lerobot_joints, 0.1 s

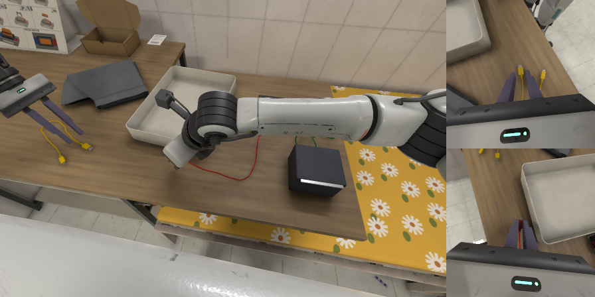R joints 81 3 -94 99 -118 60 38, 399 187 67, 22 49 -84, 90 -44 -2, 12. L joints 64 64 -63 42 -77 105 -129, 416 525 47, -15 -49 -86, -96 29 0, 28. Torso joints 332. Base. Head 11 54. Camera 141 14 491, 57 11 -81, 19 -98 0
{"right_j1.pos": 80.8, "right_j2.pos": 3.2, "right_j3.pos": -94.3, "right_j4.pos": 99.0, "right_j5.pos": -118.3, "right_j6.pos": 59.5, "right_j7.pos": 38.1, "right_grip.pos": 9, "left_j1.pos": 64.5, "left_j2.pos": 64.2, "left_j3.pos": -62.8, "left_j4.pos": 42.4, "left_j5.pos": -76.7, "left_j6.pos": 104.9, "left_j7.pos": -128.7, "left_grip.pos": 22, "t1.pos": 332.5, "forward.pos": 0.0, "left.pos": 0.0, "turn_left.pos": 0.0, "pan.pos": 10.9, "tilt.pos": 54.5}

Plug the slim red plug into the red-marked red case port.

{"right_j1.pos": 82.0, "right_j2.pos": 6.7, "right_j3.pos": -94.5, "right_j4.pos": 106.2, "right_j5.pos": -121.6, "right_j6.pos": 65.5, "right_j7.pos": 50.1, "right_grip.pos": 0, "left_j1.pos": 64.6, "left_j2.pos": 64.3, "left_j3.pos": -62.7, "left_j4.pos": 42.5, "left_j5.pos": -76.7, "left_j6.pos": 104.9, "left_j7.pos": -128.5, "left_grip.pos": 22, "t1.pos": 331.7, "forward.pos": 0.2, "left.pos": 0.0, "turn_left.pos": 0.0, "pan.pos": 10.9, "tilt.pos": 54.5}
